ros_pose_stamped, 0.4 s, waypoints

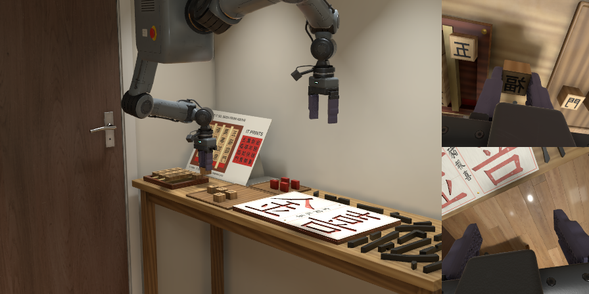R 325 -399 382, 0 0 -100, 0 -100 0, 94. L 256 369 83, 0 -1 -100, 24 -97 1, 33. Base. Camera -797 -2146 692, 40 90 -19, 91 -41 -2
right_pose: {position: {x: 0.3246, y: -0.3987, z: 0.3816}, orientation: {x: -1.000, y: 0.000, z: 0.000, w: 0.000}}
right_gripper: {position: 0.0940}
left_pose: {position: {x: 0.2559, y: 0.3695, z: 0.0826}, orientation: {x: 0.993, y: 0.121, z: 0.002, w: 0.003}}
left_gripper: {position: 0.0329}
base: {forward: 0.0000, left: 0.0000, turn_left: 0.000}

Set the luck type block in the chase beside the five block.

left_pose: {position: {x: 0.2141, y: 0.4330, z: 0.0708}, orientation: {x: 0.992, y: 0.124, z: -0.002, w: 0.002}}
left_gripper: {position: 0.0005}
